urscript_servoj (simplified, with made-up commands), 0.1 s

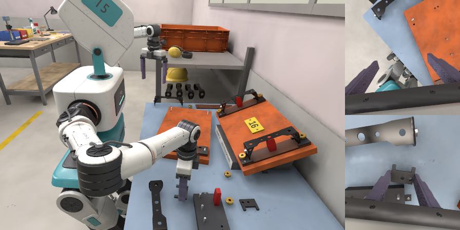R joints 113 61 -116 116 -82 81 -118, 408 -284 893, 0 0 -100, 19 98 0, 58. L joints 11 119 24 122 134 -101 100, 271 330 1110, 0 0 -100, 87 -50 0, 128. Torso joints 315. Base. Camera 328 -824 1497, 5 88 -47, 100 -3 4
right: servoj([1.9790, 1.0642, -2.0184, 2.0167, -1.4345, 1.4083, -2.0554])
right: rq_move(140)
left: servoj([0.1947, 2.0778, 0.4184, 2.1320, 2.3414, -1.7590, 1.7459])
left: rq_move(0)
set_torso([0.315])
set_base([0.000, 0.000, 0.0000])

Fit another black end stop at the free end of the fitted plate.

right: servoj([2.0402, 1.0283, -1.9700, 2.0394, -1.3592, 1.4730, -1.6949])
right: rq_move(160)
left: servoj([0.1955, 2.0769, 0.4178, 2.1323, 2.3408, -1.7594, 1.7459])
set_base([0.000, 0.000, -0.0004])
